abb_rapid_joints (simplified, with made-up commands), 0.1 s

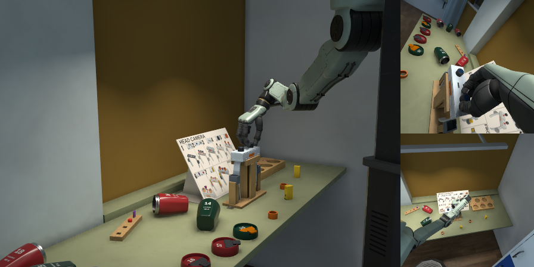R joints 19 56 43 37 -106 -97, 730 -107 1024, 0 0 -100, 7 100 0, 21, tips 20 35 149, 31 74 150, 8 76 150, -14 49 80. Torso joints 720. Base. Camera -663 826 1327, 89 -44 -16, -44 -90 -1
MoveAbsJ [19.3,55.8,43.1,37.4,-106.2,-96.9], v10, fine, tool0;
g_MoveTo 20.9;
Set_thumb [20.0,34.8,149.3];
Set_index [31.3,74.2,150.2];
Set_middle [8.2,75.5,149.7];
Set_ring [-13.5,48.5,79.9];
Set_torso [719.8];
Set_base [0.0,0.0,0.0];

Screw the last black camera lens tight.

MoveAbsJ [19.0,58.6,37.6,36.4,-106.8,-102.4], v300, fine, tool0;
g_MoveTo 5.6;
Set_thumb [20.0,38.8,148.3];
Set_index [30.3,73.2,150.2];
Set_middle [8.2,75.5,148.7];
Set_ring [-13.5,48.5,80.0];
Set_base [0.1,0.0,0.0];
